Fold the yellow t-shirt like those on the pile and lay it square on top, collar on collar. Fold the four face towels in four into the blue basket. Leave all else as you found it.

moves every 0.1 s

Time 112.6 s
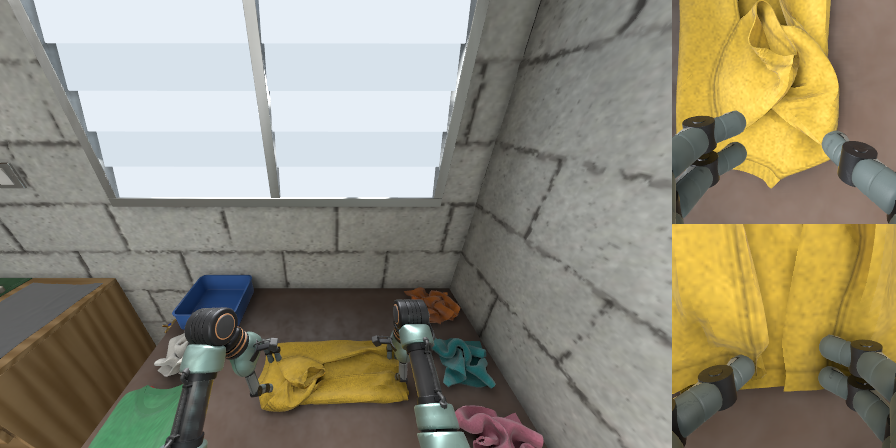C527 R545670349498600503500497600040t500473644i512529646m488530646e548628269 L458649334534593514503514401050t500534645i512467646m488467647e437634257 E500528

R501503497t500517495i500484496m500484496
Rt500521493i500482495m500481495
Rt500513496i500488497m500487497
R500501499t500504500i500495500m500494500
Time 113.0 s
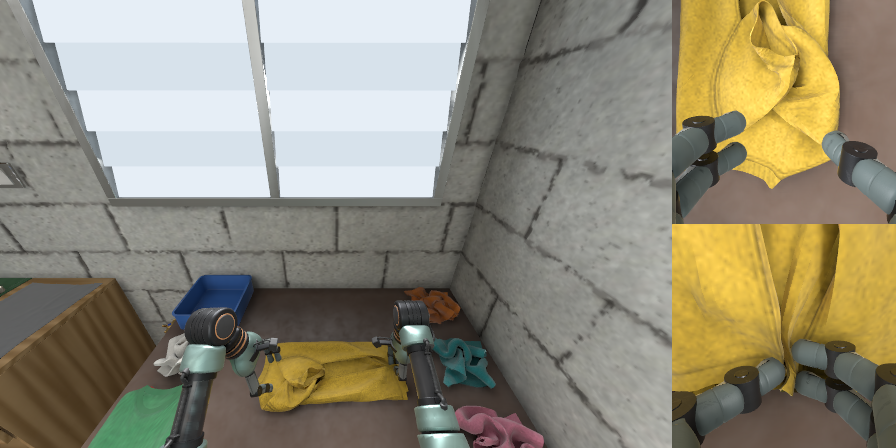C527 R545671348498600503500497600003t500492639i512512642m488513642e548628268 L458649333534593514503514401050t500534645i512467646m488467647e437634256 E500528

R500501499t500497504i500501502m500499502
R500502498t500495504i500503503m500501502
Rt500495504
Rt500495503i500503502m500502502
R500504499t500495503i500503502m500503502
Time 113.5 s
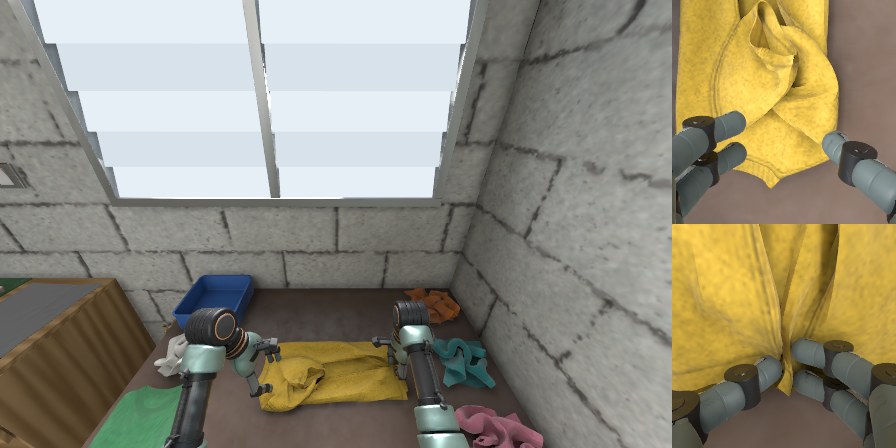C527 R545671349498600504500496600006t500490642i512513644m488513644e548628269 L458649334534593514503514401050t500534645i512467646m488467647e437634256 E500528

Rt500494503
R500503498t500491503i500506502m500506502
Rt500488503i500509502m500509502
Rt500487503i500509502m500510502
Rt500487503i500509502m500510503
